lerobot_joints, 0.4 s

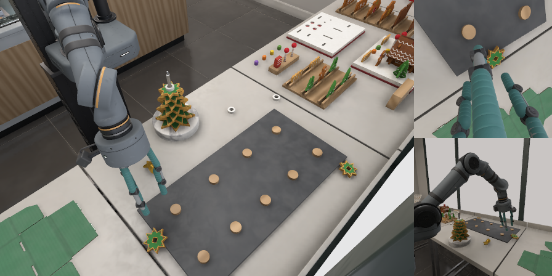R joints 14 5 36 85 -9 48 -139, 697 -184 108, 31 -6 -95, 92 28 28, 63. Torso joints 710. Base. Camera 1048 -295 725, -48 42 -77, 69 72 -3
{"j1.pos": 13.5, "j2.pos": 4.6, "j3.pos": 36.0, "j4.pos": 85.1, "j5.pos": -9.2, "j6.pos": 47.6, "j7.pos": -138.6, "grip.pos": 49, "t1.pos": 710.3, "forward.pos": 0.0, "left.pos": 0.0, "turn_left.pos": 0.0}

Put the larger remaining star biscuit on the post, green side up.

{"j1.pos": 19.5, "j2.pos": 1.7, "j3.pos": 45.9, "j4.pos": 77.0, "j5.pos": -1.4, "j6.pos": 41.6, "j7.pos": -152.6, "grip.pos": 49, "t1.pos": 710.4, "forward.pos": 0.0, "left.pos": 0.0, "turn_left.pos": 0.0}
